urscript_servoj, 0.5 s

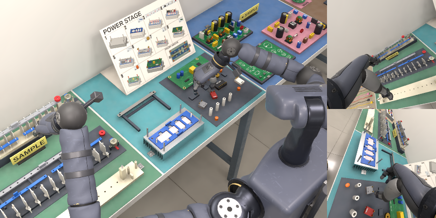R joints 62 49 -54 92 89 -73 -34, 569 -210 100, 4 -5 -100, 37 93 -3, 24, tips 15 20 124, 16 74 125, 6 44 74, -10 40 66, -22 39 59. L joints 98 67 -59 93 74 -97 30, 539 420 353, 0 0 -100, -99 -17 0, 96, tips 15 12 123, 21 -106 124, 4 -106 125, -13 -107 122, -28 -104 102. Torso joints 628. Base. Camera -208 688 1333, 49 -44 -75, -65 -76 1
servoj([1.0876, 0.8474, -0.9440, 1.6051, 1.5460, -1.2782, -0.5952]) # right
rq_move(192) # right
set_thumb([0.015, 0.020, 0.124]) # right
set_index([0.016, 0.074, 0.125]) # right
set_middle([0.006, 0.044, 0.074]) # right
set_ring([-0.010, 0.040, 0.066]) # right
set_little([-0.022, 0.039, 0.059]) # right
servoj([1.7128, 1.1662, -1.0348, 1.6316, 1.2919, -1.6935, 0.5306]) # left
rq_move(0) # left
set_thumb([0.015, 0.012, 0.123]) # left
set_index([0.021, -0.106, 0.124]) # left
set_middle([0.004, -0.106, 0.125]) # left
set_ring([-0.013, -0.107, 0.122]) # left
set_little([-0.028, -0.104, 0.102]) # left
set_torso([0.628])
set_base([0.000, 0.000, 0.0000])

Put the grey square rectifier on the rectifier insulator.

servoj([1.0769, 0.7528, -0.9734, 1.3376, 1.7222, -1.4144, -1.1259]) # right
rq_move(193) # right
set_index([0.015, 0.074, 0.125]) # right
set_middle([0.006, 0.044, 0.075]) # right
set_ring([-0.011, 0.040, 0.066]) # right
set_little([-0.021, 0.039, 0.059]) # right
servoj([1.7108, 1.1677, -1.0353, 1.6333, 1.2920, -1.6915, 0.5312]) # left
set_torso([0.629])
set_base([0.000, 0.000, -0.0003])
